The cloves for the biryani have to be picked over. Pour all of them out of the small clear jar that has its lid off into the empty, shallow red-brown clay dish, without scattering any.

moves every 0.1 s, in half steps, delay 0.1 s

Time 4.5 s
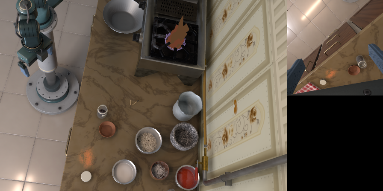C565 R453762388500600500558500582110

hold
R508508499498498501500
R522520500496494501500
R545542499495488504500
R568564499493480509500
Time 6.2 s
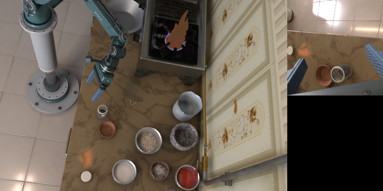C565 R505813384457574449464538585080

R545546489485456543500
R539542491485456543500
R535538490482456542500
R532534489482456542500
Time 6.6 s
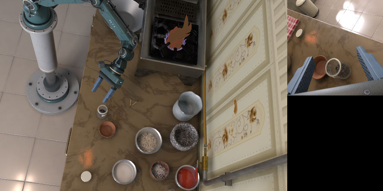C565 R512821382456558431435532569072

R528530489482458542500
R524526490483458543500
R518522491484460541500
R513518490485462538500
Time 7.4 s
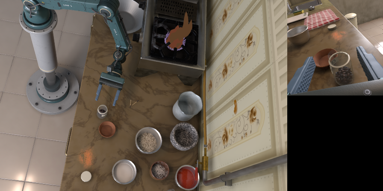C565 R520829379477522405403500524072

hold
R499502498
R495508493
R493518488
R490536476
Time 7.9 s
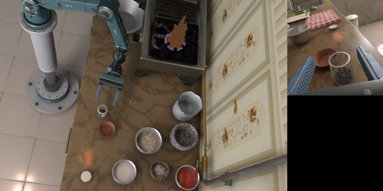C565 R519829378477522405403500523072

R489550468
R487552462
R490544465
R492532469
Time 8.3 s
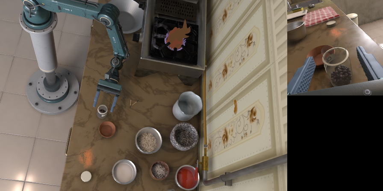C565 R517839372477522405403500523072

R493524472
R496514478
R497508486500498500473
R500502494
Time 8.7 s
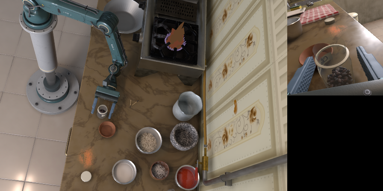C565 R516843367477522405403500523072

R499502496
hold
hold
hold
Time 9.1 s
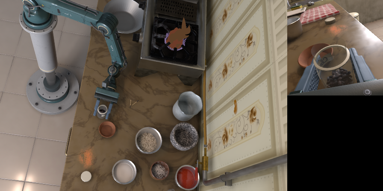C565 R516843366478522405403500523047

hold
hold
R500490500
R502478499502502499500
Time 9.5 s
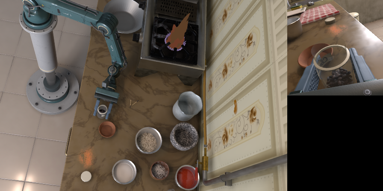C565 R516843366478522405403500523047

R507462497508506493500
R513456495515514483500
R522460489522520474500
R531472486528526467500
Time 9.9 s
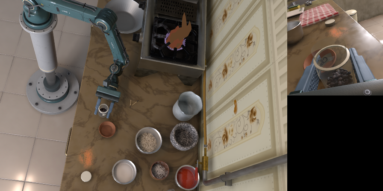C565 R517837366475528407404503527047

R538484483532528466500
R547496482533528463497
R551508482535528463500
R555514481535528463500
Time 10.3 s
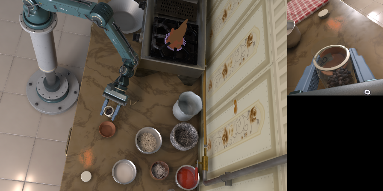C565 R525834362468555423414519548047

R555520481534526465500
R551522482529524469500
R538520487521518477500
R527514492513512484500
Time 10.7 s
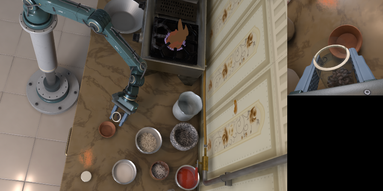C565 R535837359471575441428524565047

hold
R506502498503502497500
hold
hold
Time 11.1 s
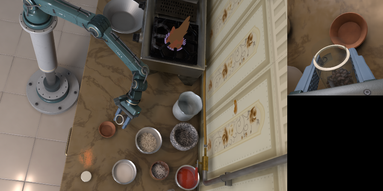C565 R538839358473580447434524571047

hold
hold
hold
hold
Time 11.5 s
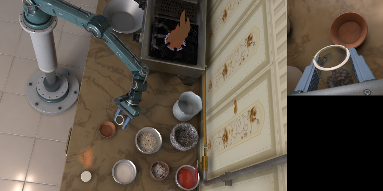C565 R538839358473581447434524571047

R500502500502500493500
R503504501507500486500
R503506501515500473500
R504508500520500464500
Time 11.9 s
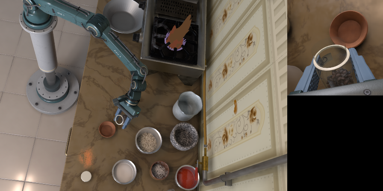C565 R538839358477582449435526571047

R503510501525500454500
R503512503526500451500
R503510501528500450500
R503510501528500450500
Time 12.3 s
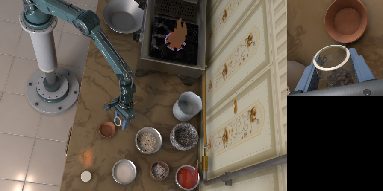C565 R539841358505593464444533576047

R500510500530500450500
R500510500529500448500
R499506498528498450500
R497504499526498451500
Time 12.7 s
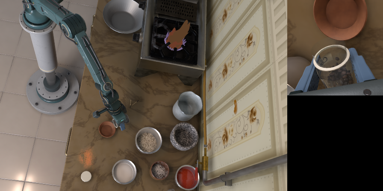C565 R539843358532592479454534582047

R497500499524500456500
R497498499519500462500
R499494498516500470500
R495496498515500473500
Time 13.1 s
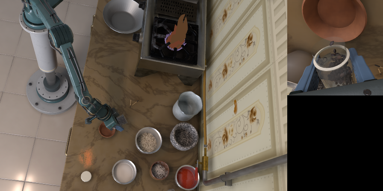C565 R539843358560580494465533588047

R497494497514500475500
R497496497514498475500
R497492499512498476500
R495494498513500478500
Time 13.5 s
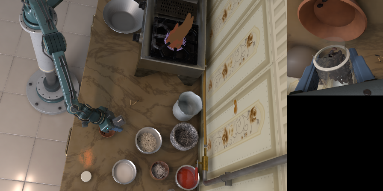C565 R538842357572570501469530590047

R495492498513500478500
R494492496512500476500
R492492497512500476500
R494492496514500475500
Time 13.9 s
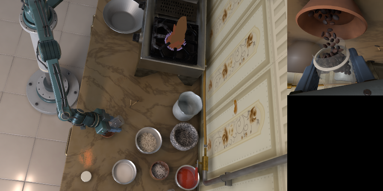C565 R537840357583556507474527593047

R494492496515500473500
R491490495515500473500
R490484495514500471500
R490478495515500473500
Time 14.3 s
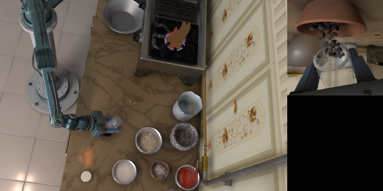C565 R535838356591539511479521595047

R491478495514500475500
R494480496510500483500
R497488499505500490500
R500494500
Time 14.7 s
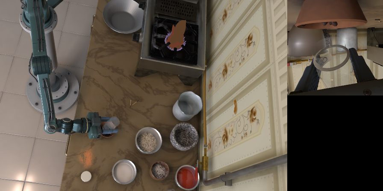C565 R534834355596524514482516597047

hold
hold
R498500501496500506500
R498500501488498513500
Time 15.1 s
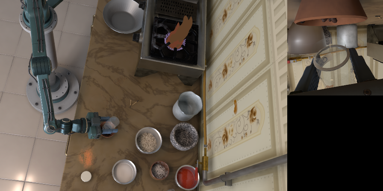C565 R534834355596523514482517597047

R497498503479498523500
R494498507470498533500
R490498508464496540500
R488500509459496544500
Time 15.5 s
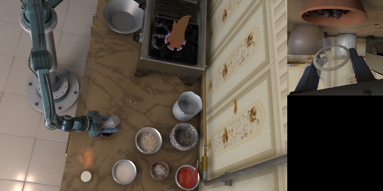C565 R533834356590541510477528593047

R485502510458496547500
R484500513457496549500
R483500511457496549500
R482500509458496547500
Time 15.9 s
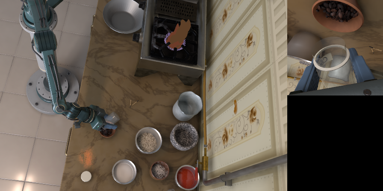C565 R530834358573568497463544582047

R482500509456496547500
R482500509456498547500
R482500509458498547500
R480502508458498547500
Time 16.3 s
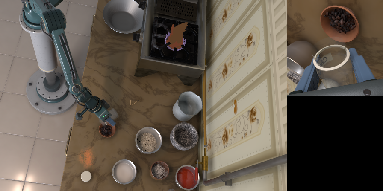C565 R527834360549584475446551566047

R480500508456496547500
R480500510456496547500
R482500509456496547500
R481500507456498547500
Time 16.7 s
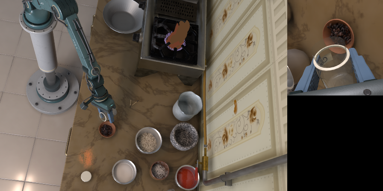C565 R523834362523584452428548550047

R481502507456498547500
R482502509456498547500
R482504509456496547500
R484504508458498547500
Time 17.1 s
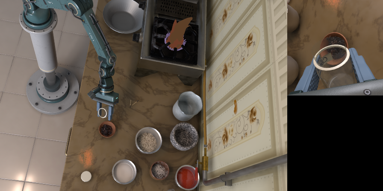C565 R520834363502573431415537537047

R486508508458498547500
R488510507456498545500
R488518507456496547500
R491522506457496545500
